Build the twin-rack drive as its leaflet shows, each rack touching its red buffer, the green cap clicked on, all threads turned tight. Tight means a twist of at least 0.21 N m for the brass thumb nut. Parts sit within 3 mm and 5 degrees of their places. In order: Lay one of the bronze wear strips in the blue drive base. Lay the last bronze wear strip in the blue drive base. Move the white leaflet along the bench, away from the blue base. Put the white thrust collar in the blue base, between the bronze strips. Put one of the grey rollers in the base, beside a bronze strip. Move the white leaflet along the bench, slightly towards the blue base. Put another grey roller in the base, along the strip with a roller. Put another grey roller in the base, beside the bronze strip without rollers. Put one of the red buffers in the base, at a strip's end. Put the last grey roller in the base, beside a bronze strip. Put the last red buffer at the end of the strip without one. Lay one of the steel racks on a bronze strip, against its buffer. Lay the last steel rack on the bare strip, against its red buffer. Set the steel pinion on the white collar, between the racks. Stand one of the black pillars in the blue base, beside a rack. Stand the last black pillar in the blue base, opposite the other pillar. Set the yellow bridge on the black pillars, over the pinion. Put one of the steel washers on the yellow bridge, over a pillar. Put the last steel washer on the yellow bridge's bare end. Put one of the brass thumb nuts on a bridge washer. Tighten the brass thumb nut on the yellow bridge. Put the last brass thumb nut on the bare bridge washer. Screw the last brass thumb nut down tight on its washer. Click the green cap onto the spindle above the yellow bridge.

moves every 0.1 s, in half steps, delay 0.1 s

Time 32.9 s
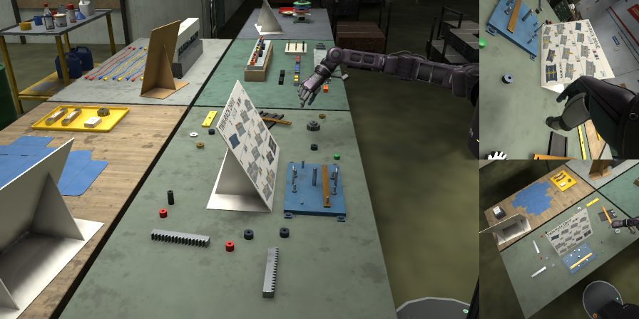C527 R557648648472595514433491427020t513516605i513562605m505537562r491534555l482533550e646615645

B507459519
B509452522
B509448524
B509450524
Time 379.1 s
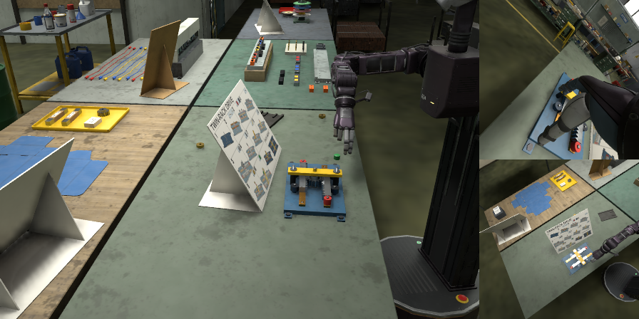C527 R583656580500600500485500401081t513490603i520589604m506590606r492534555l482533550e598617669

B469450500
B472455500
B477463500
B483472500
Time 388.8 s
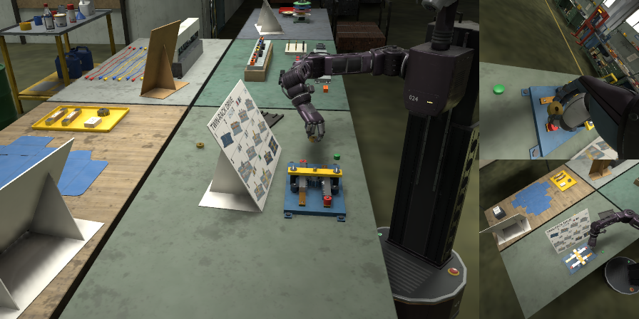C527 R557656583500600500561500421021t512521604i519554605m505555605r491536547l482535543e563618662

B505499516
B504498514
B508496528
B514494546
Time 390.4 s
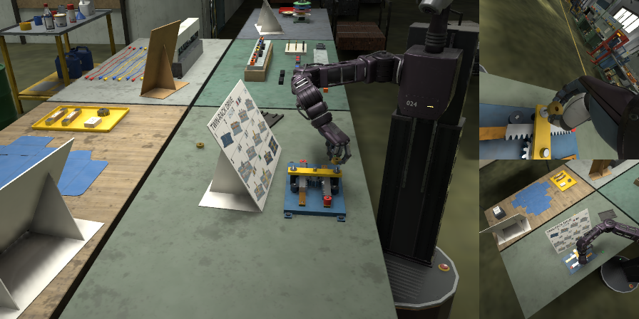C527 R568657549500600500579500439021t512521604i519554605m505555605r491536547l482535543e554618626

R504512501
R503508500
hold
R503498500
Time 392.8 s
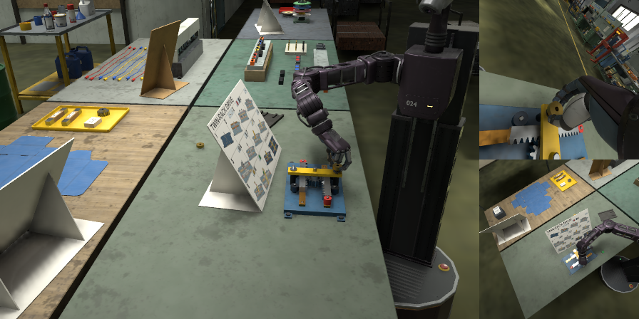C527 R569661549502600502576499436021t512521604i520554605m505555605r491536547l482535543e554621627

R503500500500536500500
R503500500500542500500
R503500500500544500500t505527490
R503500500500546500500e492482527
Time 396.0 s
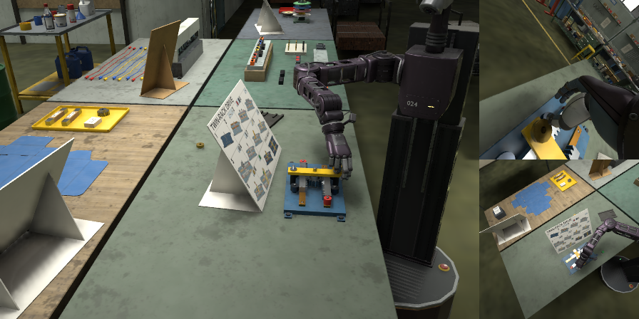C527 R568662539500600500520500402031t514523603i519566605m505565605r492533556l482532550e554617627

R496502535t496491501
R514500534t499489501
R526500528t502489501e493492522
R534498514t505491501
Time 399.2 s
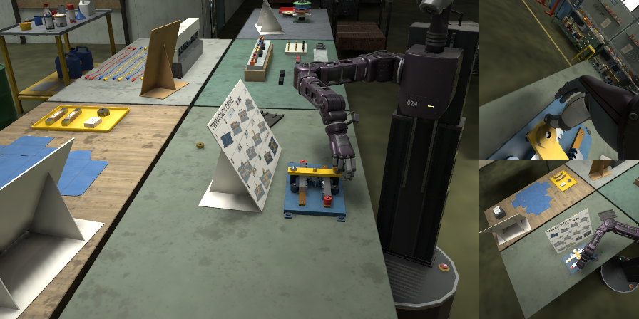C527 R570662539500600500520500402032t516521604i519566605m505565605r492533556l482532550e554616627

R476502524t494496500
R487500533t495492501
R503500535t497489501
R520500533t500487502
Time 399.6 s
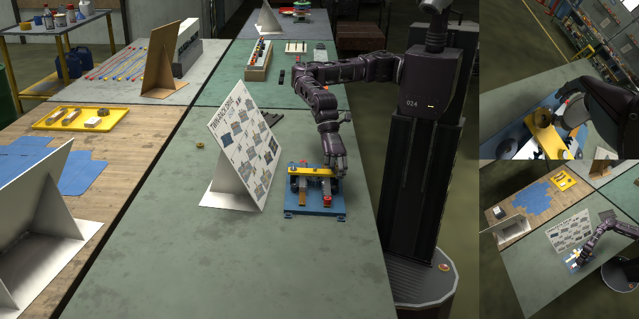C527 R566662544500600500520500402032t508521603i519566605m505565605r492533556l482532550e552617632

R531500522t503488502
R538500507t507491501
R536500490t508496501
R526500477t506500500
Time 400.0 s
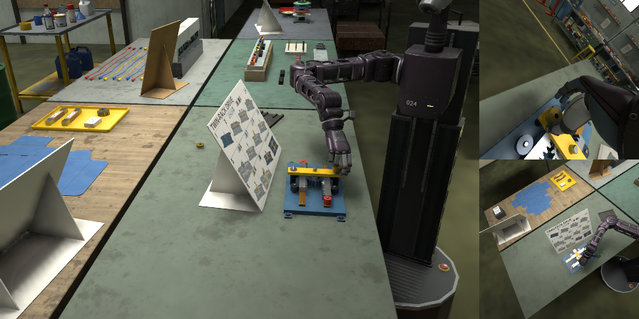C527 R572662546500600500520500402047t511506605i519566605m505565605r492533556l482532550e552617633

R514500470t504504500
R499498469t501506500e508496471
R487498472t499509500e506494477
R473498479t496510500
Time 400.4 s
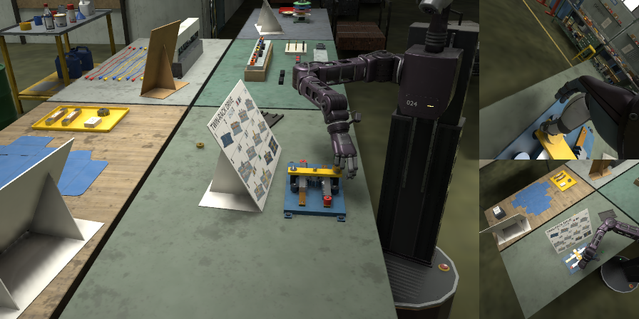C527 R573662540500600500520500402046t521507605i519566605m505565605r492533556l482532550e553616628

R467500494t494509499
R464502510
R472504526t490499500
R484504536t489493501
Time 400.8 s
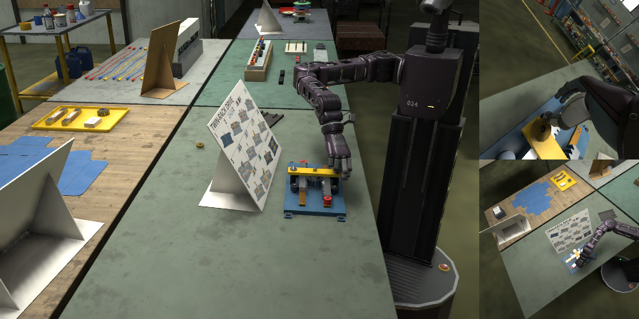C527 R567662540500600500520500402028t517525602i519566605m505565605r492533556l482532550e553616629

R500504538t491488501
R518502535t496485502
R523500529t500486501
R516500525t504490501
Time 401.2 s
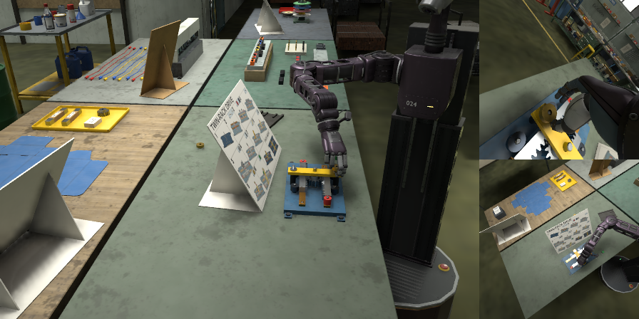C527 R568663547500600500520500402041t505512604i519566605m505565605r492533556l482532550e551617635

R505500519t506496501
Rt505502501
Rt504505500
R502498501
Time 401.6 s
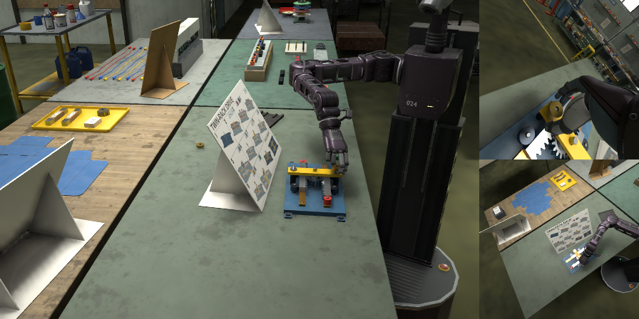C527 R569663549500600500520500402042t512511604i519566605m505565605r492533556l482532550e551617637

hold
R503498500
R505500491
R508500483
R519500482
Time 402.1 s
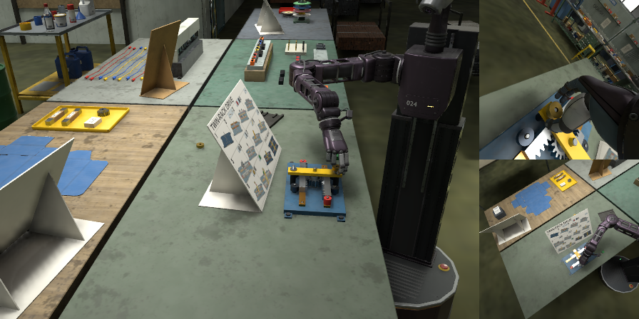C527 R569663547500600500520500402041t512512604i519566605m505565605r492533556l482532550e551617635

R528498487
R530498481t501504500
R522498472t501506500
R506500467t500508500
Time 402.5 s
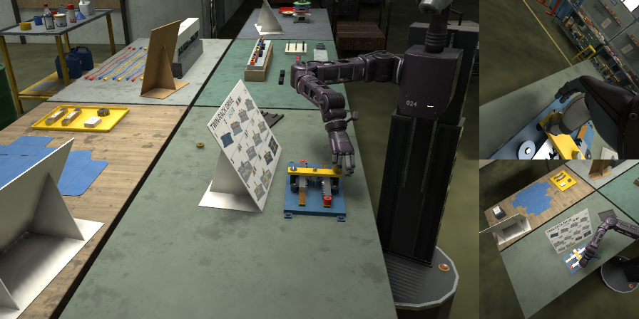C527 R574663544500600500520500402046t514507604i519566605m505565605r492533556l482532550e552617631

R490500467t499509500
R477500474t497509500
R467500487t494507500e502496491
R466502504t492503500
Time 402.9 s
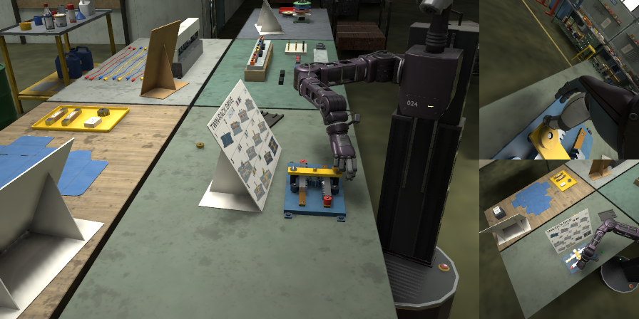C527 R571663539500600500520500402034t517519604i519566605m505565605r492533556l482532550e554617627

R470502519t492499500
R482502529t493494500
R494502536t496491500
R510500536t499488501
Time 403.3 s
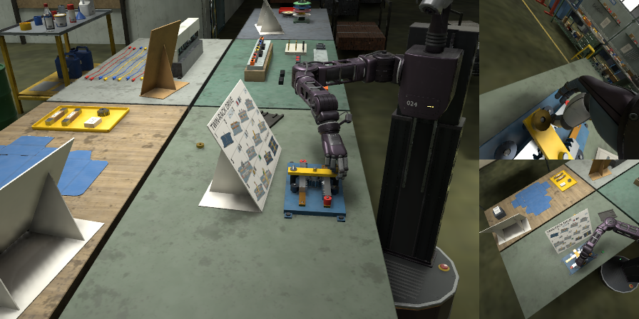C527 R566663542500600500520500402030t508523603i519566605m505565605r492533556l482532550e553617630

R524500531t503488501
R536498516t505491501
R540500498t507496500
R533500480t505499500
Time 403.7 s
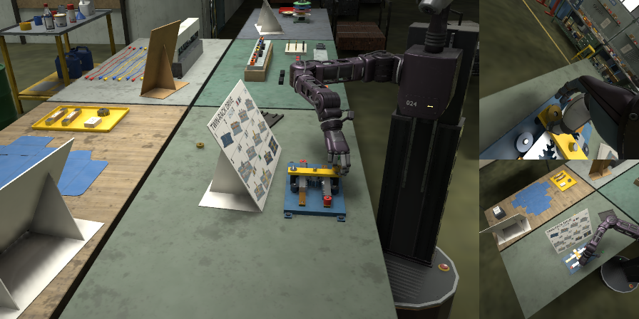C527 R572663546500600500520500402045t510508604i519566605m505565605r492533556l482532550e552617634

R524500470t504502500
R506500467t502504500
R490500467t500505500
R476498476t498506500
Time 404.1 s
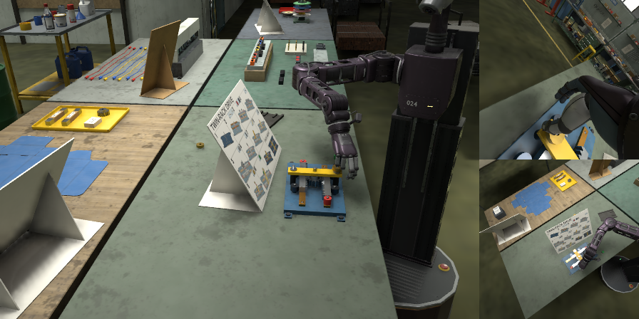C527 R574663541500600500520500402046t517507604i519566605m505565605r492533556l482532550e553617629

R466500486t494506500
R460500502t490507500
R459500516
R469502529t483501500e490494533
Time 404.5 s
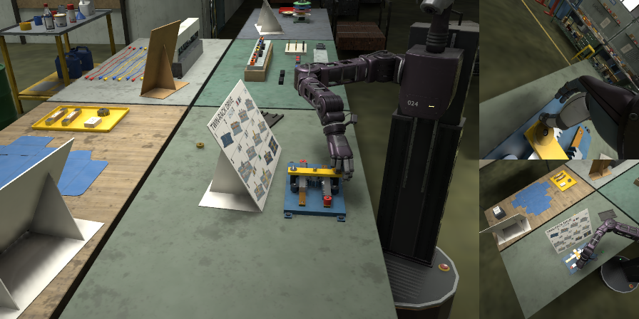C527 R569662539500600500520500402031t526522603i519566605m505565605r492533556l482532550e553618628

R482506539t481493501
R499508543t481486501
R517506539t486478502
R514504537t488470504
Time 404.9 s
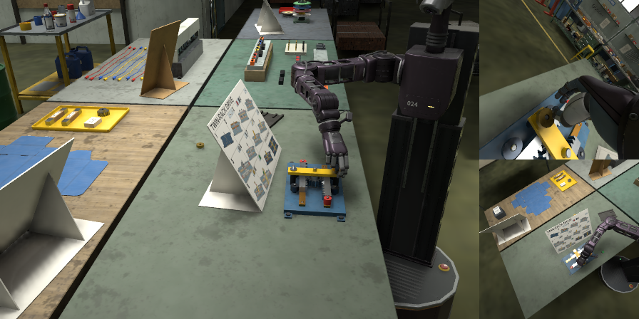C527 R569663544500600499520499402015t509538598i519566605m505565605r492533556l482532550e552617633

R504502537t491463505
R497502533t494456505
Rt497448504
R495500526t499442503
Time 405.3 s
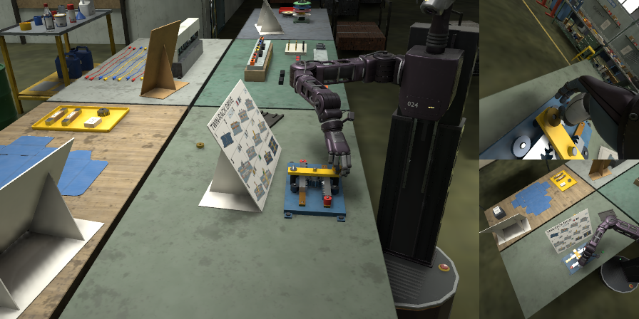C527 R570663545500600499521499402012t503542597i519566605m505565605r492533556l482532550e551617636

Rt503442503
R493502528503502500500t509441502
R492504529t512444503
Rt514445503
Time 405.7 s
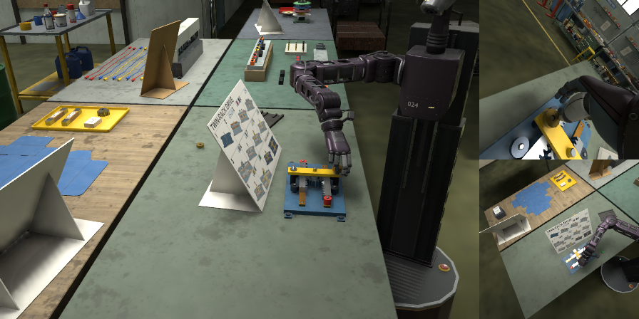C527 R570662545500600499522499402013t504540599i519566605m505565605r492533556l482532550e551616636

Rt514446502
Rt515447502
R501506521t516446502
R505506509t518447502
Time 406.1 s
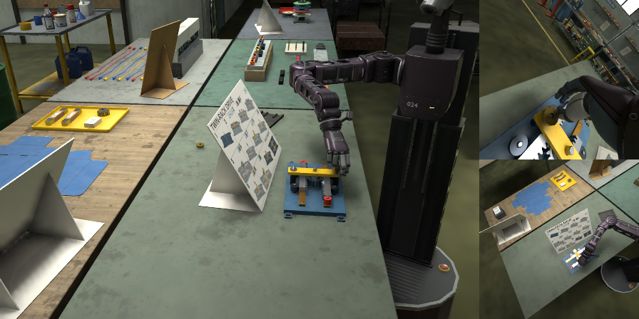C527 R569662545499600498521499402012t507541599i519566605m505565605r492533556l482532550e551616636

R509506495t519449502
R514508483
R517510475
R518510471
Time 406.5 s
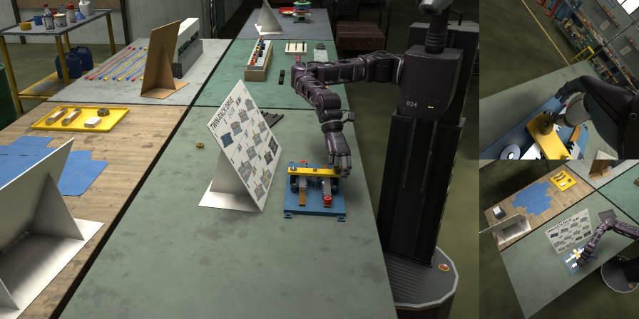C527 R569662541499600499521499402029t509524604i519566605m505565605r492533556l482532550e552616631

R516500477t516470497
R513482487t517478496
R508468503t515485497
R504462518t508491497
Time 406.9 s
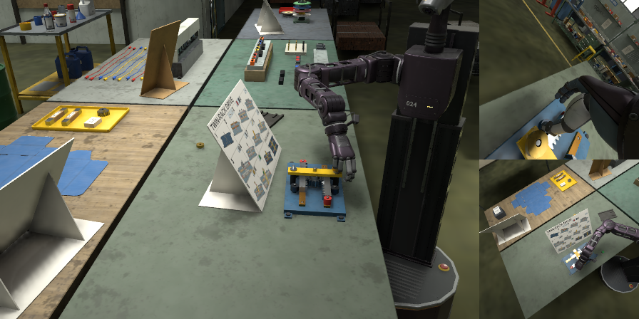C527 R571660536500600500521500402052t521502604i519566605m505565605r492533556l482532550e555617624

R496476530t496507501
R491490541t490515502e487488543
R490498551t490514502
R492500555t494509501
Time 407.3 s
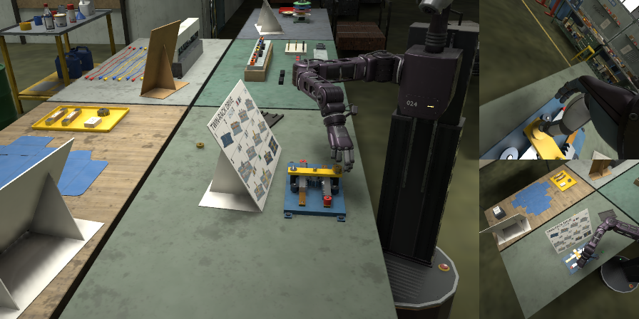C527 R570656542500600500520500402047t518506604i519566605m505565605r492533556l482532550e553614629

R496512540t497504500
R498524522t498502500
R501532506t499501500
R502530501
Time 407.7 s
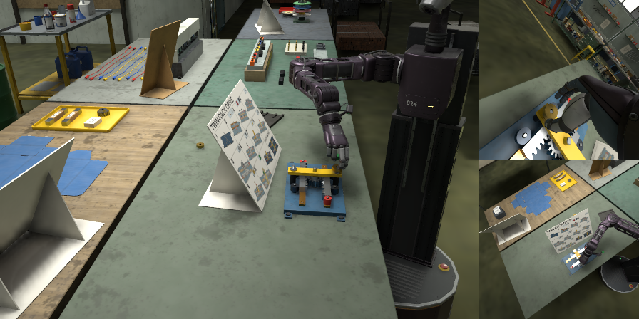C527 R569660549500600500520500402041t513513604i519566605m505565605r492533556l482532550e551615637

R503520500
hold
hold
hold
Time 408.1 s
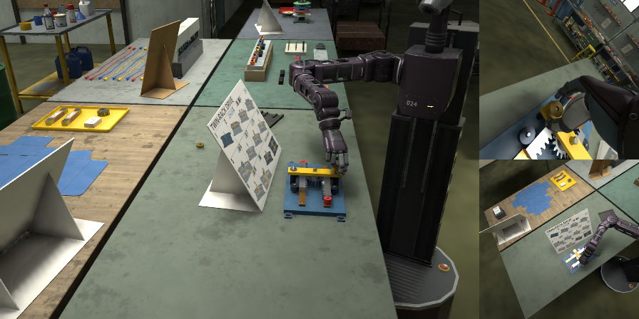C527 R569663549500600500520500402040t513513605i519566605m505565605r492533556l482532550e551617637

R503498492
R508498486
R520500485
R531500486
R532498479
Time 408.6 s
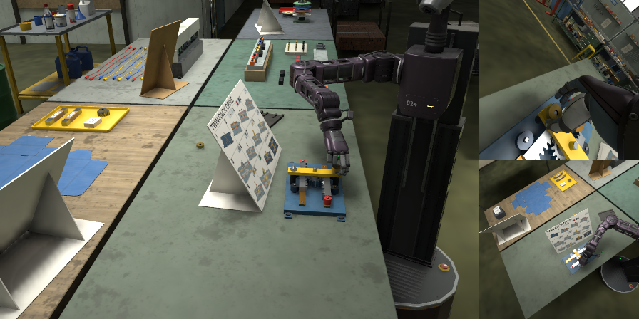C527 R571663547500600500520500402043t512511605i519566605m505565605r492533556l482532550e552617634

R524498470t500504500
R507498462t500505500
R490500464
R474500475t497505499
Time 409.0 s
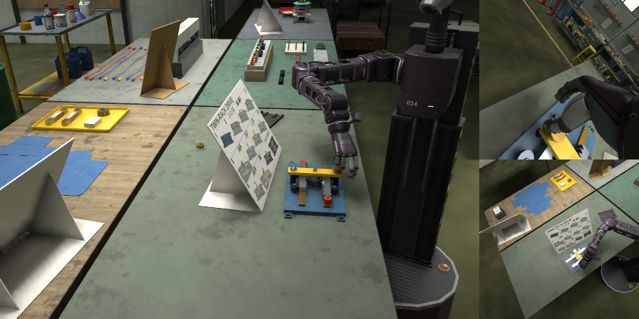C527 R574663541500600500520500402041t516512605i519566605m505565605r492533556l482532550e554617627

R466500488t495503499
R464502507t495500499
R467502522t494497500
R481500534t496494501e489494530
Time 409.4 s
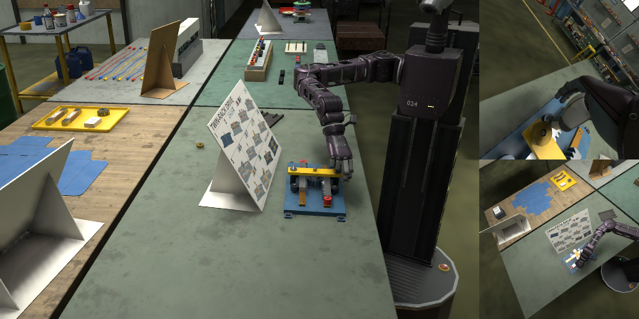C527 R569663539500600500520500402034t513519603i519566605m505565605r492533556l482532550e554618627

R497500539t498492501
R516500535t501492501
R525498530
R520500523t504497501
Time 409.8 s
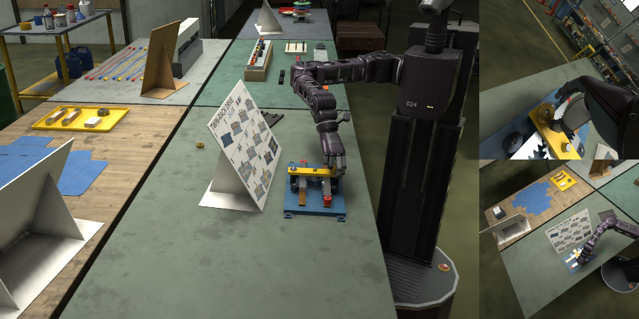C527 R567663545500600500520500402040t508513604i519566605m505565605r492533556l482532550e552617633

R508500519
R501500511t502501500
R501498506t501502500
Rt501502500
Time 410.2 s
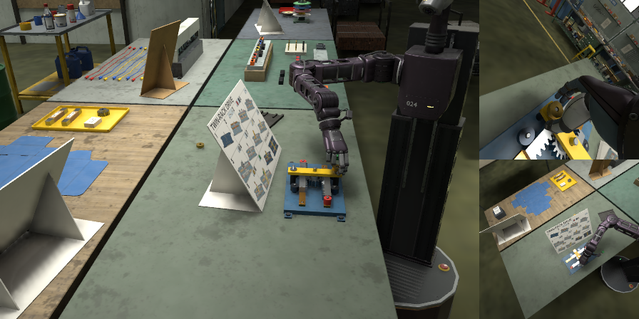C527 R569663549500600500520500402043t512510605i519566605m505565605r492533556l482532550e551617637

hold
hold
R503500500500494500500
R503498500500486500500
R502498501500472500500
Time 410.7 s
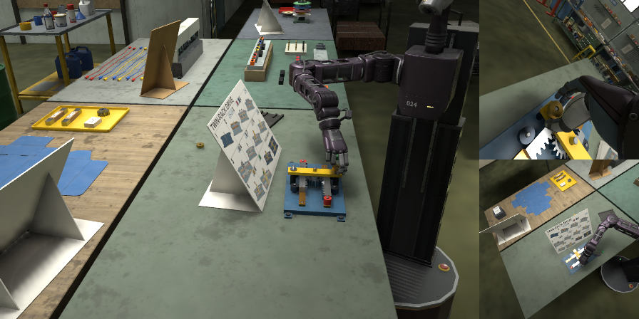C527 R569663549500600500523500403041t513512605i519566605m505565605r492533556l482532550e551617637

R502498501500458500500
R502498501500444500500
R502498501500434500500t500505500i501495500m500495500
R503496500500432500500
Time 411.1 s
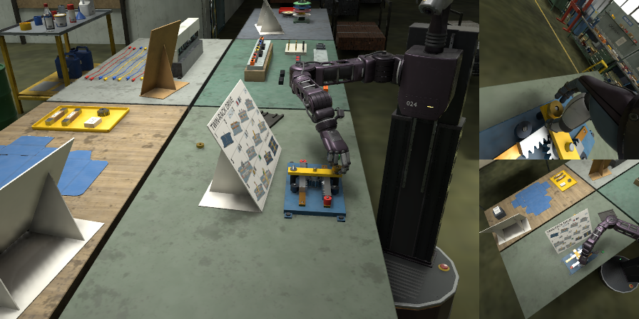C527 R569663549500600500546500411041t513512605i519566605m505565605r492533556l482532550e551619635

R503498500499436502500t500505500i500495500m500495500
R504498501499458502500t500505500i500494500m500495500
R503498502t500505500i500494500m500495500
Rt500505500i500494500m500495500
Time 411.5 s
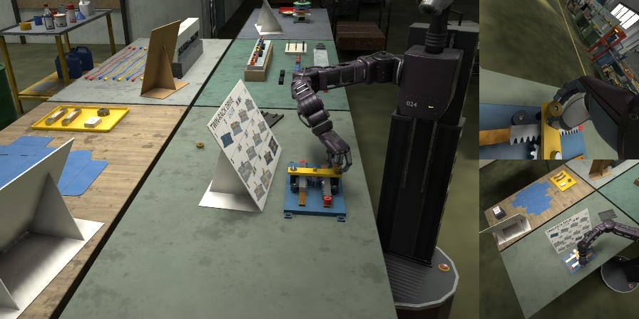C527 R569663549500600500578500438027t513519605i520558606m505558605r492533556l482532550e554621627

R502498501t500501500i500494500m500498500
Rt500508498i499496499m500497499l500501500
Rt502521493i498491496m500491496r500500498l500501499
R502498501500506500500t503531487i498486494m500486493l500500498e498494506
R502498501500514500500t503532486i498484494m499485493r500500497l501500498e496492512
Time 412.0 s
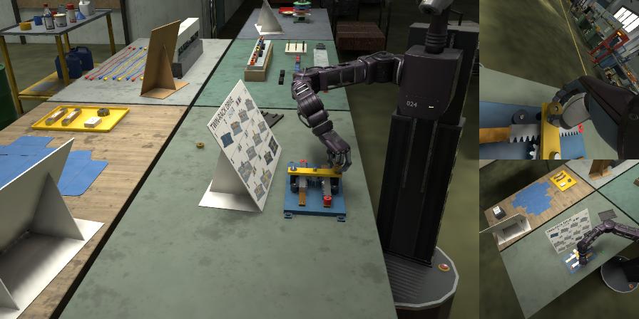C527 R569663549500600500578500438021t513522604i520556605m505556605r492533555l482533549e554621628

R503498500500526500500i497483495m499484493l501500498
R503498500500538500500r500500498l501500498
R501498498500546500500t505531487m500483493r500500498l500500498
R501498498500550500500r500500498l500500498
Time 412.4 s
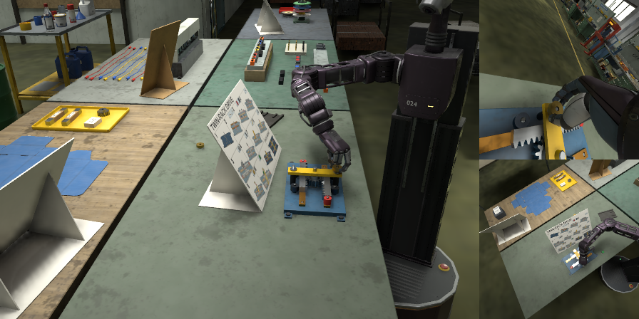C527 R569663550500600500565500424020t509523604i520554605m505557605r492533552l483533546e552620632

R500498497499552502500
R500498497499554502500t511531486i498486494m498482492r500500498l500501498e494478521
R497498498500554500500
R498498499500552500500t513532486r500501498
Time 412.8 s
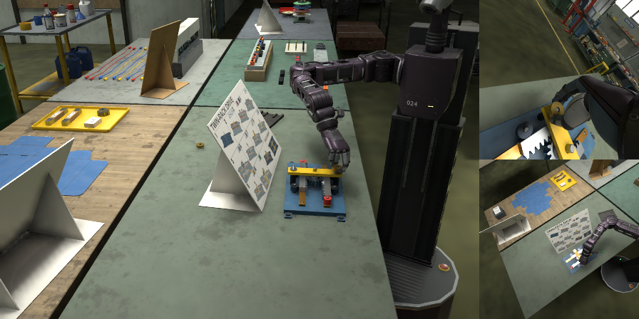C527 R569663550500600500539500408020t507523604i520553605m506557605r492533550l482533545e551618636

R501498498500550500500
R503498500500546500500t506531486i497484494m500484492l500501499
R503498500500536500500
R503498500500522500500t505531486m500484493r499501499
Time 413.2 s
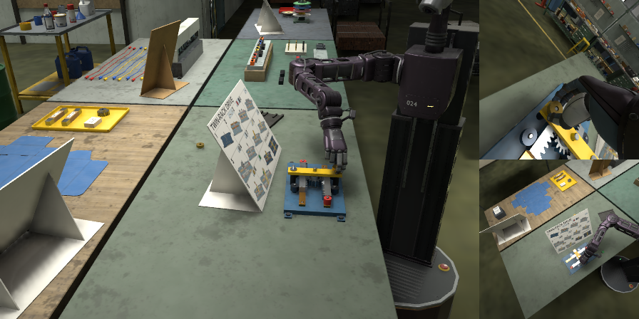C527 R569663549500600500503500400020t513523604i521554605m504556605r492534548l482535543e551615637

R503496500499512502500
hold
R502498501500502500500
hold
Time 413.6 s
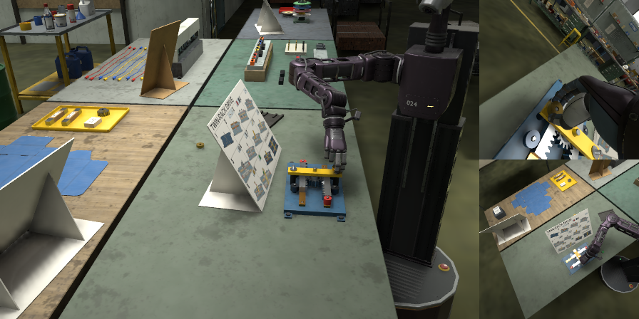C527 R569663549500600500496500400020t512523604i521554605m504556605r491535547l482535543e551615637

hold
R502498501500506500500
R502498501500514500500
R503498500502526501500
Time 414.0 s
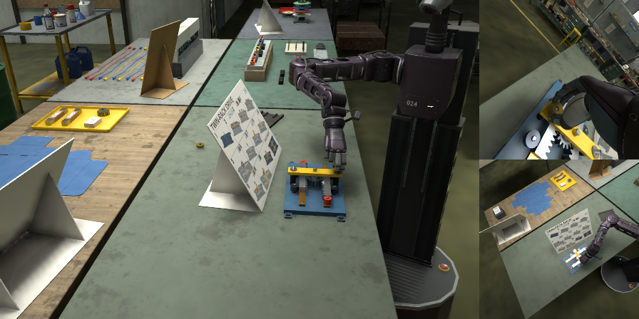C527 R569663549500600500494500400020t512523604i521554605m504556605r491535547l482535543e551615637

R503498500502536501500
R503498500500544500500
R502498501500550500500e505492481
R503498500500552500500
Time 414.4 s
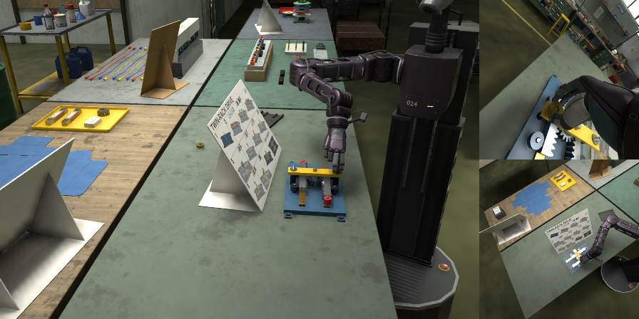C527 R569663549500600500470500405019t510523604i522554605m504556605r491535547l482535543e552615634

R503498500500550500500t511531487m501483492r500501500
R503496500500548500500e509486469
R503498500500544500500t514531487i495484494e511466470
R503498500502532501500
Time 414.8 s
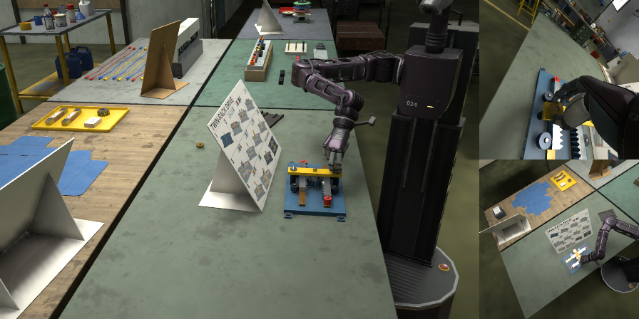C527 R569663549500600500440500420019t508523604i522553605m505557605r491535547l482535543e553611629

R502496501502522501500e507478485
R500498503500512500500t515531486m499482491
R500498503
hold
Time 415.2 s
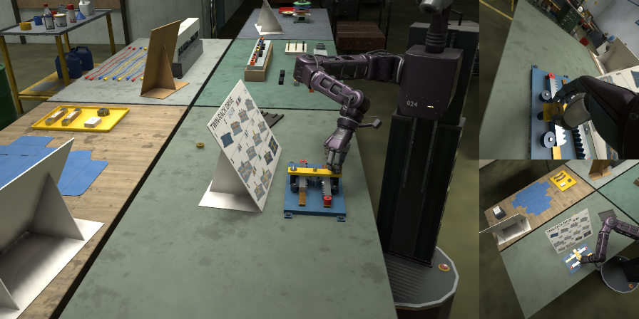C527 R569663549500600500431500428020t508523604i521553605m503557605r491536547l482535543e554609626

Rt515532486m501483492
hold
Rt509517495i498492497m501491496
Rt499500500i500499500m500499500
Rt499498500i500502500m499502500
Rt500496500i499504500m499503500
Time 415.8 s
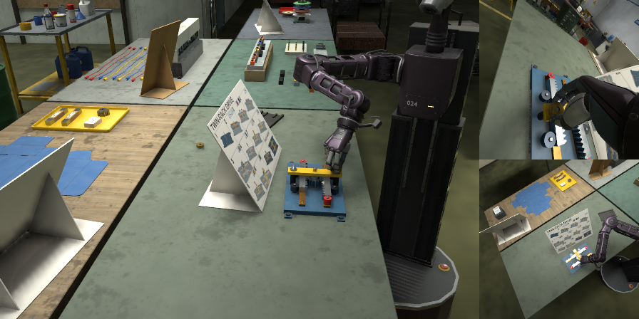C527 R569663549500600500431500428022t508521604i521554605m503558605r491536547l482535543e554609626

Rt502490500i499510500m500510500r500500501l500500501
Rt503491500i499511500m502508500r500499504l501498502
Rt503495500i500507500m502504500r500499503l500498504
Ri500502500m502500500r500499505l500499503
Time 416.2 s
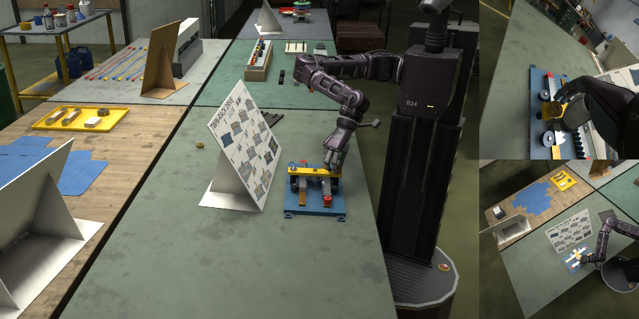C527 R569663549500600500430500428041t510512604i520566605m504566605r491535550l482534544e554609626

R503498500500496500500t502501500i500499500
R503498500500490500500t501501500r500499504l500500501e498490509
R502498501500478500500r500500502l500500501e497488513
R502498501500462500500l500500501
